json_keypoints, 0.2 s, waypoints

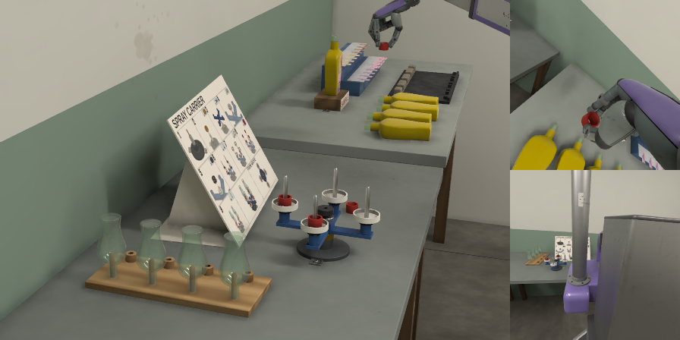R 551 -486 275, 0 0 -100, 100 0 0, 20, tips 16 29 122, 24 64 123, 7 65 123, -7 29 64, -17 31 56. Base. Camera 207 1932 720, 27 -90 -33, -96 -30 2
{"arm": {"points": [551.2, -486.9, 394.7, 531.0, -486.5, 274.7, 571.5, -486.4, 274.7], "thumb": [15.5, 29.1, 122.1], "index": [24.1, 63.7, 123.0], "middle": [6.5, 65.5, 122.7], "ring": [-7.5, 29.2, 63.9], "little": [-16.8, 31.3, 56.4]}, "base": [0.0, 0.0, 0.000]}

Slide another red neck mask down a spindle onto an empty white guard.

{"arm": {"points": [551.7, -485.9, 393.8, 538.9, -485.6, 273.9, 564.4, -485.5, 273.8], "thumb": [16.8, 40.5, 118.9], "index": [22.9, 56.8, 122.0], "middle": [6.4, 60.1, 120.7], "ring": [-7.7, 29.4, 62.3], "little": [-16.0, 31.2, 57.5]}}
